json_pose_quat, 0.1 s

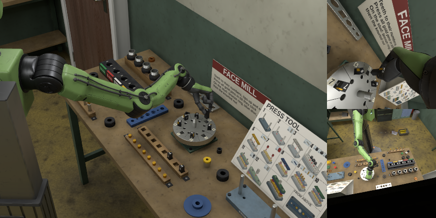R 390 -709 921, -47 -27 -84, 50 -87 1, 2, tips 15 35 124, 15 61 125, 7 44 63, -10 42 56. Base. Camera -1043 -579 2063, 78 3 -62, 4 -100 -1
{"arm": {"position": [0.390, -0.709, 0.921], "rotation": [0.075, 0.927, 0.246, -0.272], "gripper": 0.002, "thumb": [0.015, 0.035, 0.124], "index": [0.015, 0.061, 0.125], "middle": [0.007, 0.044, 0.063], "ring": [-0.010, 0.042, 0.056]}, "base": [0.000, 0.000, 0.000]}

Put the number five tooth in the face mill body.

{"arm": {"position": [0.390, -0.709, 0.916], "rotation": [0.078, 0.928, 0.249, -0.267], "gripper": 0.000, "thumb": [0.016, 0.049, 0.120], "index": [0.017, 0.048, 0.121], "middle": [0.006, 0.044, 0.063], "ring": [-0.010, 0.042, 0.057]}}
